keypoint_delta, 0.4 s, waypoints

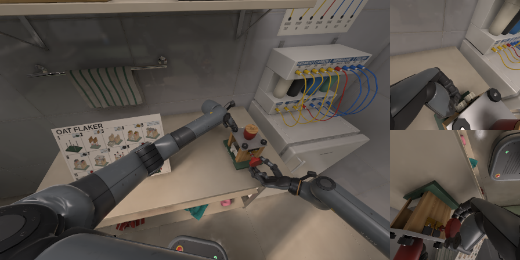R 280 544 305, -60 -22 77, -37 93 -3, 48, tips 17 14 124, 26 78 125, 6 79 125, -14 43 56. L 223 541 520, 65 67 -35, -11 -37 -92, 0, tips 16 -44 117, 24 -49 123, 6 -46 121, -14 -43 57. Base. Camera 649, 0 73 68, 100 0 0

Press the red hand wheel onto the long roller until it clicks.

R502502502495514500505486500t506545484i498476494m500477493r500500500 L499499499500500500500500500t499511502i500496502m500495503r500498497 B500500500
